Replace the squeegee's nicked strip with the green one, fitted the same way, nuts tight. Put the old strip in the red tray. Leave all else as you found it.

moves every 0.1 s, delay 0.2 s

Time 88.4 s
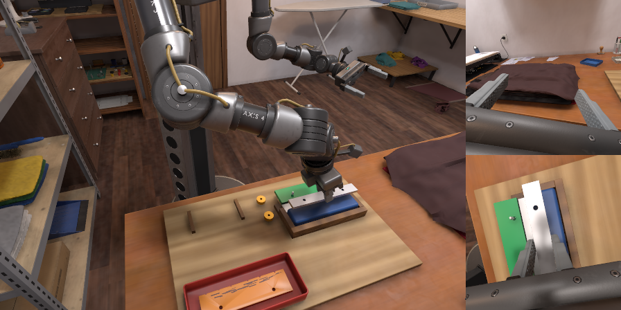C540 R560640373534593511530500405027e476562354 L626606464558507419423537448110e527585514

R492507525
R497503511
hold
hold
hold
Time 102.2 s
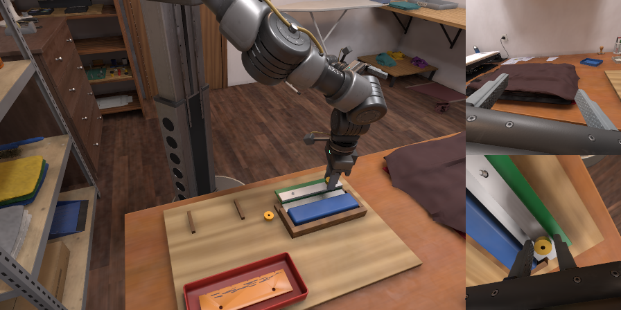C540 R571646384500600500477500597033e520544373 L626606464558507419423537448110e527585514

R500500500500439500500
R500499500500439500500
R500499501500439501500
R500500500500443501481
R500500500501463500500
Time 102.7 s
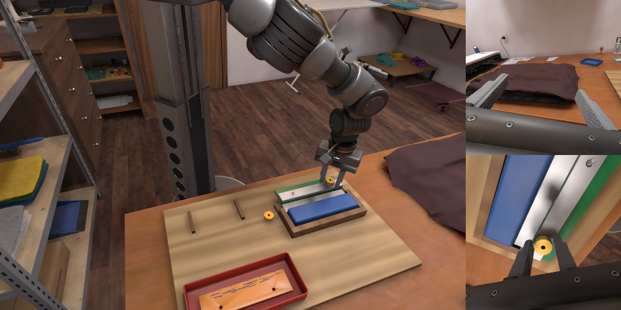C540 R571646384500600500406500533033e525538373 L626606464558507419423537448110e527585514

hold
hold
R500499500500500500500
hold
hold
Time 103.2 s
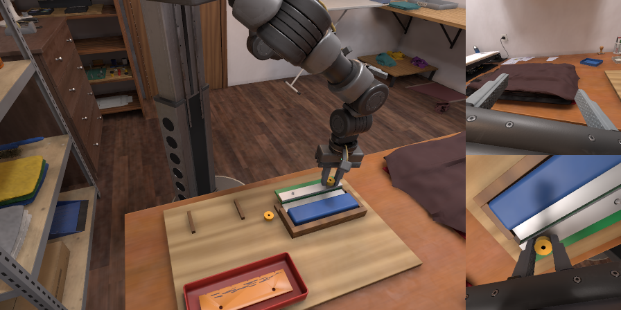C540 R571646384500600500400500501025e526536373 L626606464558507419423537448110e527585514

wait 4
R500498500500525500500
R500498500500550500500
R499499500500562500500
R499499500500561500500
R500498500500561500500
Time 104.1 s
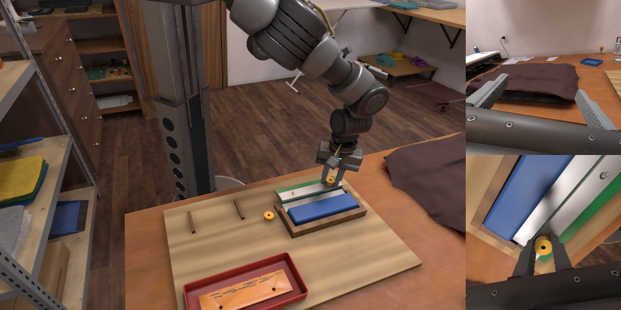C540 R571646384500600501417500555025e524539372 L626606464558507419423537448110e527585514

R500499500500562500500
R500499500500562500500
R500499501500561501500
R500498501500561500500
R499498501500561500500
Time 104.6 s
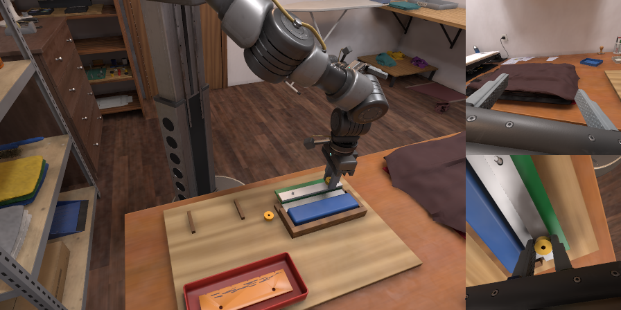C540 R571646384500600500525500597025e520545373 L626606464558507419423537448110e527585514

R500498500500561500500
R500499500500562501500
R500499500500561501500
R499499501499561501500
R499499501499562500500
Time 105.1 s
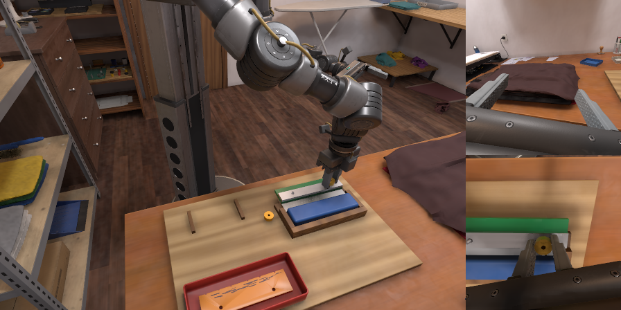C540 R571646384500600501595500531025e516551374 L626606464558507419423537448110e527585514

R500499501500561500500e489515506
R500498500500561500500
R500499500500561500500
R500499500500562500500
R500499501500561500500
